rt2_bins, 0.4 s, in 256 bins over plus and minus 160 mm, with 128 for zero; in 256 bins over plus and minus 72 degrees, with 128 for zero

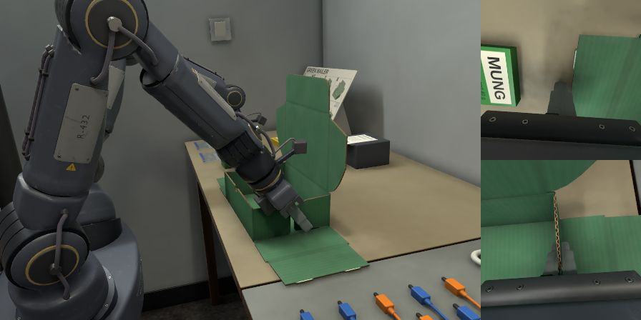R 514 -131 819, 55 0 -84, -1 -100 0, 3. L 488 285 812, 0 0 -100, -1 -100 0, 0. Base. Camera 233 -767 1173, 23 93 -29, 96 -27 -8

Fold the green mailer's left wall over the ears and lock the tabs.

0 128 128 128 128 128 128 255 128 120 134 124 128 128 255 128 128 128
